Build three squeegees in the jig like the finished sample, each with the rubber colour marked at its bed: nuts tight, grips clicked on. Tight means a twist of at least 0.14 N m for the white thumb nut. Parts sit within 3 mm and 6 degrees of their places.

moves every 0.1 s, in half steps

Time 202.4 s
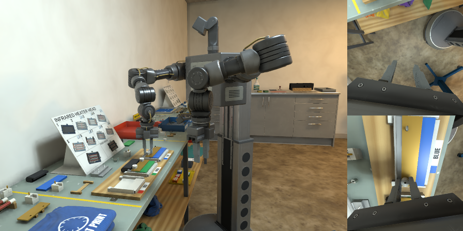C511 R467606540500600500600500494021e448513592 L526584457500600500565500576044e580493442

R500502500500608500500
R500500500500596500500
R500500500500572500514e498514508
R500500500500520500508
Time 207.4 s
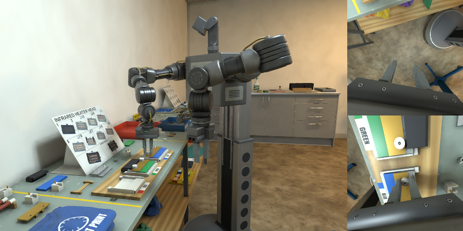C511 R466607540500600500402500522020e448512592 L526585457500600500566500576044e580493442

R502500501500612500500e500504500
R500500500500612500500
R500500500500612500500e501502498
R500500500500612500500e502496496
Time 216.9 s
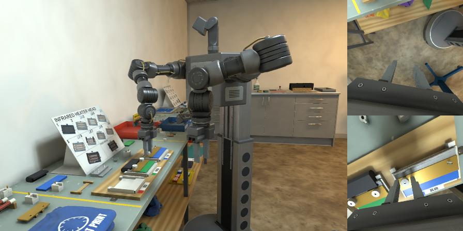C511 R466607540499600500532500595029e451502588 L526585457500600500566500576044e580493442

R500500500500392500500e498494499
R500498500500392500500e496502503
R499500502500390500500e493506506
R500500500500390500500
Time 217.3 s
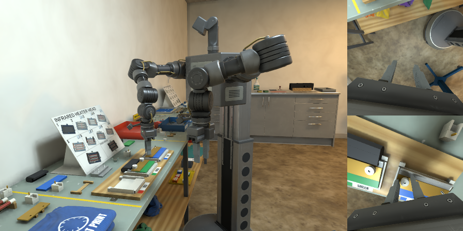C511 R466607540500600500456500590029e451502588 L526585457500600500566500576044e580493442

R502500501501390498500e497500501
R502498501500392500500e499502502
R500500500500390500500e497498501
R500500500500390500500e500502500
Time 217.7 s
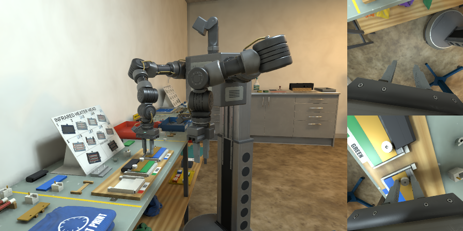C511 R466607540500600500405500533029e451501588 L526584457500600500565500576044e580493442

R500500500500392500500
R500500500500390500500e497498501
R500498500500390500500e496502503
R499500502500390500500e499502502
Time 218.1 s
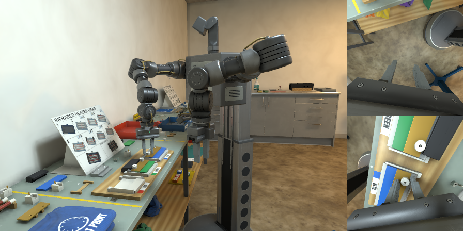C511 R467607540500600500410500457029e451501588 L526585457500600500566500576044e580493442

R500500500500390500500e497500501
R500500500500390500500e497500501
R500500500500390500500e500500500
R502502501500396500486
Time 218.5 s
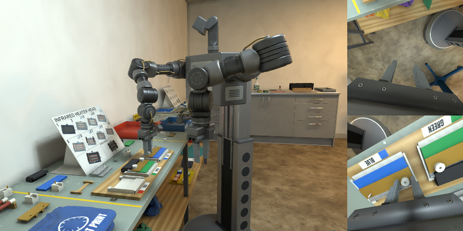C511 R467607540500600500467500406029e451501588 L526585457500600500566500576044e580493442

R500500500500426500500
R499498502500460500500
R499500502500484500500
hold
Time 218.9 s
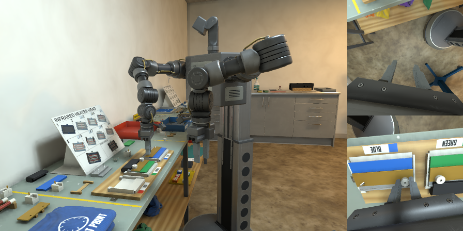C511 R467607540500600500493500400021e452499587 L526585457500600500566500576044e580493442

R500500500500500500493
R500500500500502500504
hold
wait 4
R500500500500522500500
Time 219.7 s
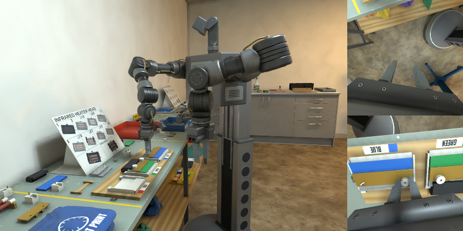C511 R467607540500600500491500400021e452499587 L526585457500600500566500576044e580493442

R500500500500550500500
R500500500500580500500
R500498500500600500500
R500498500500612500500
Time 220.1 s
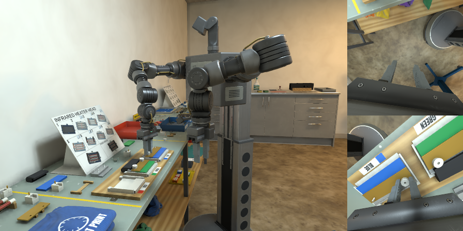C511 R467607540500600500437500422021e451503589 L526585457500600500566500576044e580493442

R499498502500614500500
R499500502500616500500
R502500501500614500500
R502498501500612500500
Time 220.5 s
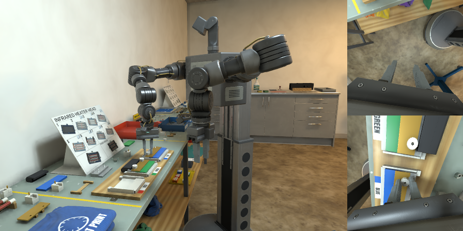C511 R467607540500600500400500492021e449510591 L526585457500600500566500576044e580493442

R502500501500614500500
R500500500500616500500e498514504
R500498500500614500500e500504500
R500498500500612500500e500498500
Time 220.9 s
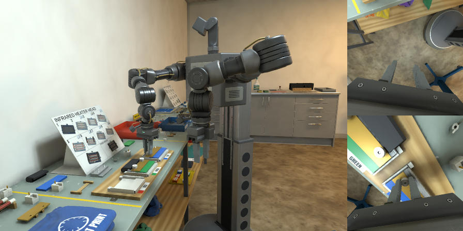C511 R467607540500600500426500568021e448514592 L526584457500600500566500576044e580493442

R500500500500614500500e500502500
R499500502500614500500e500494500
R502498501500614500500
R502498501500614500500e500500500
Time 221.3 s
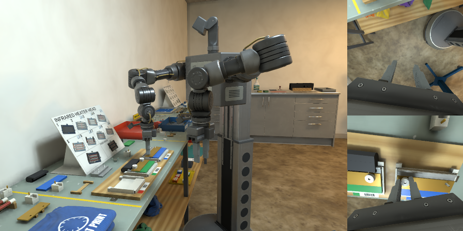C511 R467607540500600500498500600021e448514592 L526585457500600500566500576044e580493442

R502500501500614500500e501494498
R500498500500616500500e500494500
R500498500500614500500e499500502
R500498500500612500500e499502502
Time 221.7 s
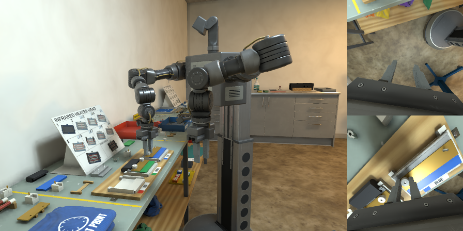C511 R467607540500600500572500569021e448514592 L526585457500600500566500576044e580493442

R500498500500612500500e500496500
R500498500500614500500e499502502
R499498502500614500500e500498496
R502498501500614500500
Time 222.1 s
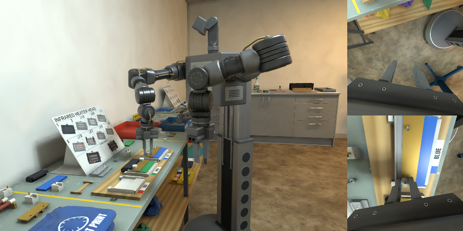C511 R466607540500600500600500496021e448514592 L526585457500600500566500576044e580493442

R502498501500610500500e500496500
R500498500500598500500
R499498502500572500514
R499498502500520500508
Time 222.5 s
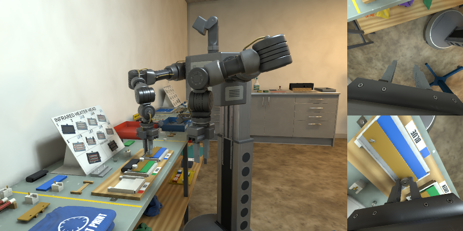C511 R467607540500600500580500440025e448515593 L526585457500600500566500576044e580492442

R500500500500468500500e502488496
R500500500500426500500
R502500501500402500500
R502498501500392500500e505466489
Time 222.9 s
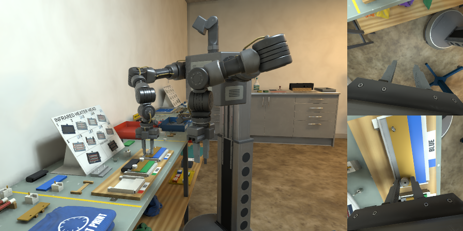C511 R467607540500600500600500490029e448512592 L526585457500600500565500576044e580492442

R500498500502390501500
R500498500500390500500
R500500500500392500500
R499500502500390500500e510470489
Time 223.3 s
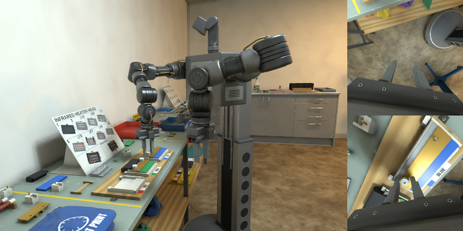C511 R467607540500600500577500563029e450506590 L526585457500600500566500576044e580493442

R499498502500388500500
R500498500500390500500e505480494
R502498501500390500500
R500500500500390500500e501496498
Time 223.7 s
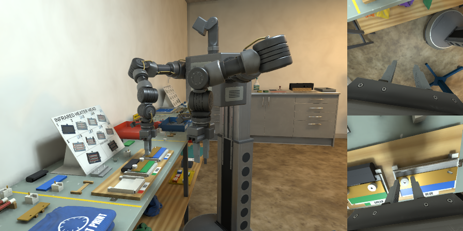C511 R467607540500600500509500600029e452501588 L526585457500600500566500576044e580493442

R500500500500388500500e496508503
R499500502500390500500e496510505
R500500500500392500500e500502500
R500500500500390500500e497500501
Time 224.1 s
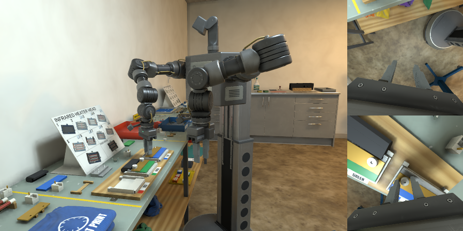C511 R466607540500600500436500577029e451501588 L526585457500600500566500576044e580492442

R500500500500390500500
R500498500500390500500e497498501
R500498500500390500500e500498500
R499500502500390500500e496502503
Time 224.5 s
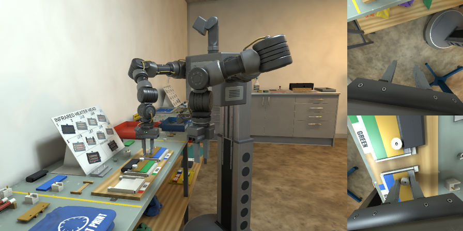C511 R466607540500600500400500509029e451501588 L526585457500600500566500576044e580493442

R500500500500388500500e497500501
R500500500500390500500e500500500
R500500500500390500500e500500500
R502498501500390500500e500496500
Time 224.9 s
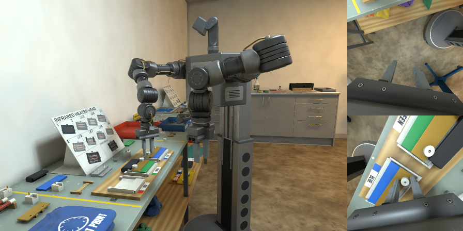C511 R466607540500600500424500435029e451501588 L526584457500600500566500576044e580493442

R500498500500390500500e500498500
R500500500500390500500e500500500
R500500500500390500500e500500500
R500500500500390500500
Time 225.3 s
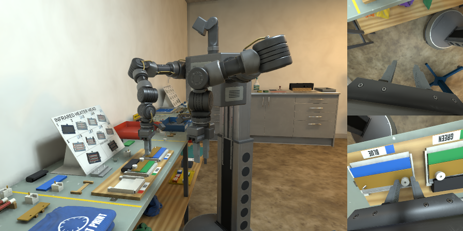C511 R467607540500600500492500400029e452501588 L526585457500600500566500576044e580493442

R500500500500396500479
R499500502500426500500
R499498502500462500500
R499500502500486500500
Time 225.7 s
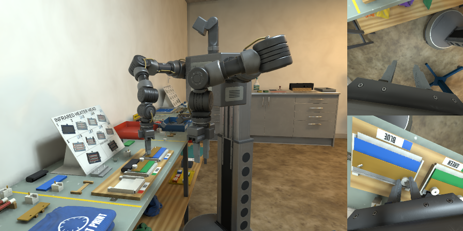C511 R466607540500600499537500407021e453497586 L526585457500600500565500576044e580493442

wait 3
R502500501
hold
hold
R502500501500522500500
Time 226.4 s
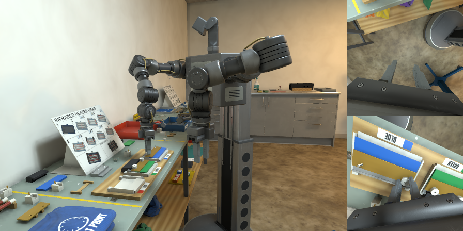C511 R466607540500600499537500407021e453497586 L526585457500600500566500576044e580493442

R500500500500550500500
R500500500501578498500
R500500500500600500500
R500500500500610500500
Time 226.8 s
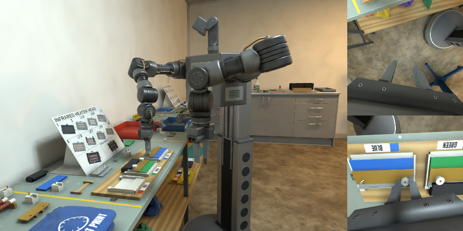C511 R467607540500600500487500401021e451501588 L526585457500600500566500576044e580493442

R500500500500614500500
R499500502500612500500
R499500502500614500500
R500500500500614500500
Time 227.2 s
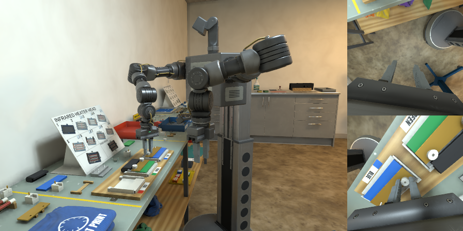C511 R466607540500600500420500440021e449508591 L526585457500600500566500576044e580493442

R500500500500614500500
R502500501500612500500
R502500501500614500500e498520504
R500500500500614500500e500504500
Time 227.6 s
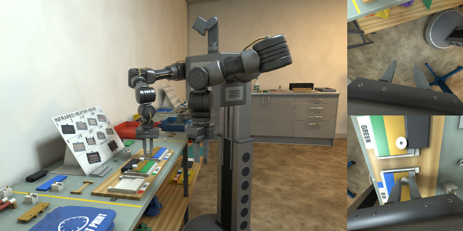C511 R466607540500600500402500518021e448513592 L526585457500600500566500576044e580493442

R500500500500612500500e501498498
R500500500500614500500e501500498
R500500500500614500500e501502498
R502500501500614500500e500502500
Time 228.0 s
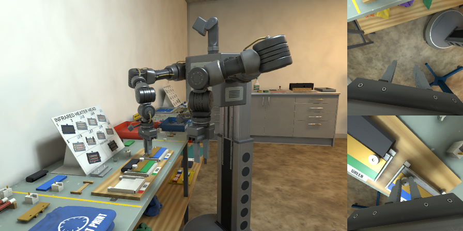C511 R466607540500600500445500583021e448513592 L526585457500600500566500576044e580493442

R502500501500614500500e501494498
R502500501500614500500
R500500500500614500500e501502498
R500500500500614500500e500500500
